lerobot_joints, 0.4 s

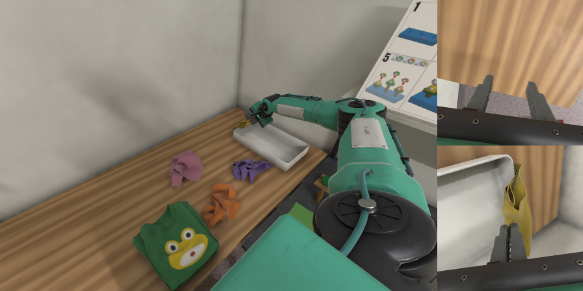R joints 64 73 -83 58 89 -33 -99, 644 -788 854, 57 -21 -79, 81 0 58, 3. L joints 99 57 -110 105 92 -77 -38, 565 323 938, 0 0 -100, -100 -9 0, 50. Torso joints 641. Base. Head -43 40. Camera 117 -59 1441, 56 -52 -65, -68 -73 0
{"right_j1.pos": 63.9, "right_j2.pos": 73.2, "right_j3.pos": -83.2, "right_j4.pos": 58.2, "right_j5.pos": 88.6, "right_j6.pos": -33.2, "right_j7.pos": -99.0, "right_grip.pos": 3, "left_j1.pos": 98.9, "left_j2.pos": 57.0, "left_j3.pos": -109.7, "left_j4.pos": 105.2, "left_j5.pos": 91.6, "left_j6.pos": -76.8, "left_j7.pos": -37.8, "left_grip.pos": 45, "t1.pos": 640.8, "forward.pos": 0.0, "left.pos": 0.0, "turn_left.pos": 0.0, "pan.pos": -42.9, "tilt.pos": 40.0}

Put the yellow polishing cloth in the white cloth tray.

{"right_j1.pos": 59.4, "right_j2.pos": 76.7, "right_j3.pos": -84.0, "right_j4.pos": 62.8, "right_j5.pos": 88.8, "right_j6.pos": -28.2, "right_j7.pos": -97.0, "right_grip.pos": 3, "left_j1.pos": 98.9, "left_j2.pos": 57.0, "left_j3.pos": -109.7, "left_j4.pos": 105.2, "left_j5.pos": 91.6, "left_j6.pos": -76.8, "left_j7.pos": -37.8, "left_grip.pos": 45, "t1.pos": 640.8, "forward.pos": 0.0, "left.pos": 0.0, "turn_left.pos": 0.0, "pan.pos": -42.9, "tilt.pos": 40.0}
